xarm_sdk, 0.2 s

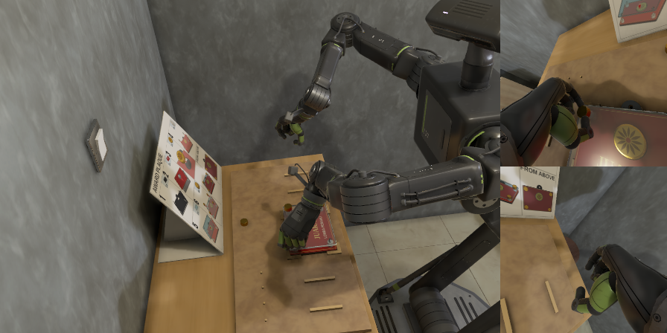R 442 -303 129, 1 0 -100, 64 -77 1, 21, tips 17 22 106, 17 72 108, 7 43 74, -10 41 65, -21 39 60. L 483 75 42, 0 0 -100, -81 -59 0, 9, tips 17 -30 107, 18 -62 109, 6 -45 63, -10 -43 56, -22 -41 51. Base. Camera 550 970 992, 2 -80 -59, -99 6 -11
right.set_servo_cartesian([442.1, -302.8, 129.2, 179.7, -0.1, 39.7])
right.set_gripper_position(184)
right.move_thumb(17.0, 22.2, 106.3)
right.move_index(16.5, 72.4, 107.9)
right.move_middle(6.7, 43.4, 73.6)
right.move_ring(-10.1, 40.7, 65.4)
right.move_little(-21.5, 39.1, 59.5)
left.set_servo_cartesian([483.4, 75.3, 41.9, 179.8, -0.2, -54.2])
left.set_gripper_position(76)
left.move_thumb(17.1, -30.0, 106.8)
left.move_index(17.6, -62.2, 108.6)
left.move_middle(6.4, -44.8, 63.3)
left.move_ring(-9.9, -42.6, 56.0)
left.move_little(-21.8, -41.2, 51.4)
base.move(0.0, 0.0, 0.0)

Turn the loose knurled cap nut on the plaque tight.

right.set_servo_cartesian([442.0, -302.7, 129.3, 179.6, -0.1, 39.7])
right.move_index(16.4, 72.4, 107.9)
right.move_middle(6.7, 43.9, 73.1)
right.move_ring(-10.1, 40.7, 65.5)
right.move_little(-21.2, 39.1, 59.5)
left.set_servo_cartesian([482.7, 76.0, 40.8, 179.8, -0.1, -62.7])
left.set_gripper_position(0)
left.move_thumb(19.7, -50.0, 96.4)
left.move_index(22.5, -41.6, 96.2)
left.move_middle(6.4, -45.6, 62.7)
left.move_ring(-9.9, -42.9, 55.4)
left.move_little(-21.5, -41.5, 51.0)
base.move(0.0, -0.2, 0.0)
